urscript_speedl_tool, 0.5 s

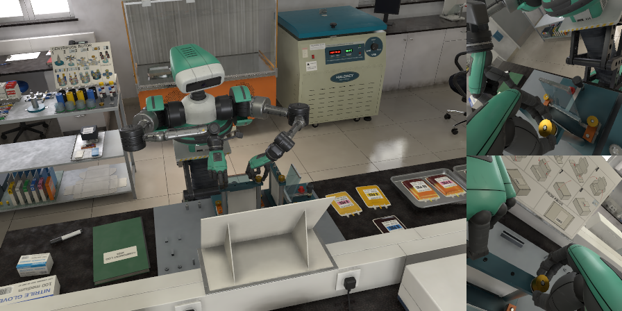R -82 962 1349, 0 100 0, 11 0 -99, 21, tips 15 29 124, 24 65 125, 6 65 125, -10 43 56, -22 42 51. L 67 962 1379, 0 100 1, 95 1 -30, 21, tips 16 -29 124, 24 -65 125, 6 -65 125, -10 -42 56, -22 -41 51. Base. Camera 1187, -2 52 85, 100 4 0

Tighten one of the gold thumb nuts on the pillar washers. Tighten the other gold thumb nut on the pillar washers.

speedl(in_tool([0.003, 0.000, 0.001, 0.00, 0.00, -1.10]), a=5) # right
rq_move(184) # right
set_thumb([-0.003, -0.025, 0.005]) # right
set_index([0.003, 0.013, 0.002]) # right
set_middle([0.000, 0.011, 0.003]) # right
set_ring([0.000, 0.000, 0.000]) # right
set_little([0.000, 0.000, 0.000]) # right
speedl(in_tool([0.000, -0.002, 0.002, 0.00, 0.00, -1.09]), a=5) # left
rq_move(185) # left
set_thumb([0.003, 0.028, 0.006]) # left
set_index([0.003, -0.014, 0.004]) # left
set_middle([0.000, -0.017, 0.004]) # left
set_ring([0.000, 0.004, 0.000]) # left
set_little([0.000, 0.000, 0.000]) # left
set_base([0.000, 0.000, 0.000])
